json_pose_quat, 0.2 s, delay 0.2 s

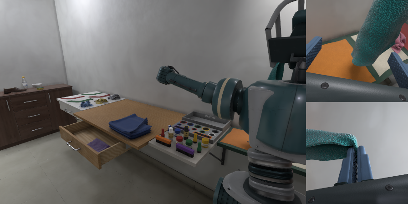R 447 72 1366, 80 47 -38, 34 16 93, 4. L 391 232 1110, 71 -59 -38, -64 -77 0, 110. Base. Camera -664 7 1403, 71 64 -29, 66 -75 -1
{"right": {"position": [0.447, 0.072, 1.366], "rotation": [0.269, 0.423, 0.713, 0.490], "gripper": 0.004}, "left": {"position": [0.391, 0.232, 1.110], "rotation": [0.189, 0.782, -0.280, 0.523], "gripper": 0.110}, "base": [0.000, 0.000, 0.000]}

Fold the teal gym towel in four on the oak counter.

{"right": {"position": [0.453, 0.054, 1.377], "rotation": [0.239, 0.524, 0.633, 0.518], "gripper": 0.000}}
